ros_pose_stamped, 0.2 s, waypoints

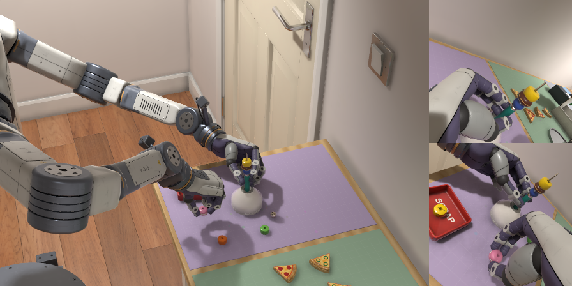R 487 -295 848, 0 0 -100, 98 22 0, 14, tips 15 31 124, 24 61 125, 6 61 125, -10 41 58, -22 40 53. L 602 -263 876, -20 -96 -21, -98 20 -1, 6, tips 15 -35 125, 24 -56 126, 5 -57 125, -10 -43 56, -22 -42 51. Camera 179 -1392 1973, 23 74 -63, 95 -30 -1
right_pose: {position: {x: 0.4874, y: -0.2945, z: 0.8476}, orientation: {x: 0.624, y: 0.781, z: 0.002, w: 0.001}}
right_gripper: {position: 0.0143}
right_thumb: {thumb_x: 0.0150, thumb_y: 0.0314, thumb_z: 0.1241}
right_index: {index_x: 0.0242, index_y: 0.0607, index_z: 0.1254}
right_middle: {middle_x: 0.0063, middle_y: 0.0605, middle_z: 0.1251}
right_ring: {ring_x: -0.0099, ring_y: 0.0410, ring_z: 0.0580}
right_little: {little_x: -0.0215, little_y: 0.0404, little_z: 0.0525}
left_pose: {position: {x: 0.6020, y: -0.2628, z: 0.8762}, orientation: {x: 0.489, y: -0.603, z: 0.400, w: 0.486}}
left_gripper: {position: 0.0064}
left_thumb: {thumb_x: 0.0149, thumb_y: -0.0350, thumb_z: 0.1246}
left_index: {index_x: 0.0236, index_y: -0.0557, index_z: 0.1261}
left_middle: {middle_x: 0.0052, middle_y: -0.0570, middle_z: 0.1254}
left_ring: {ring_x: -0.0104, ring_y: -0.0431, ring_z: 0.0557}
left_little: {little_x: -0.0219, little_y: -0.0416, little_z: 0.0509}

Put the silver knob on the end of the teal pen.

right_pose: {position: {x: 0.5107, y: -0.2889, z: 0.8996}, orientation: {x: 0.618, y: 0.787, z: -0.002, w: 0.001}}
right_gripper: {position: 0.0000}
right_thumb: {thumb_x: 0.0158, thumb_y: 0.0427, thumb_z: 0.1214}
right_index: {index_x: 0.0229, index_y: 0.0549, index_z: 0.1233}
right_middle: {middle_x: 0.0061, middle_y: 0.0556, middle_z: 0.1231}
right_ring: {ring_x: -0.0099, ring_y: 0.0420, ring_z: 0.0560}
right_little: {little_x: -0.0212, little_y: 0.0406, little_z: 0.0523}
left_pose: {position: {x: 0.6022, y: -0.2627, z: 0.8758}, orientation: {x: 0.490, y: -0.603, z: 0.400, w: 0.486}}
left_gripper: {position: 0.0000}
left_thumb: {thumb_x: 0.0177, thumb_y: -0.0529, thumb_z: 0.1186}
left_index: {index_x: 0.0214, index_y: -0.0453, index_z: 0.1221}
left_middle: {middle_x: 0.0057, middle_y: -0.0509, middle_z: 0.1229}
left_ring: {ring_x: -0.0106, ring_y: -0.0434, ring_z: 0.0555}
left_little: {little_x: -0.0215, little_y: -0.0416, little_z: 0.0509}
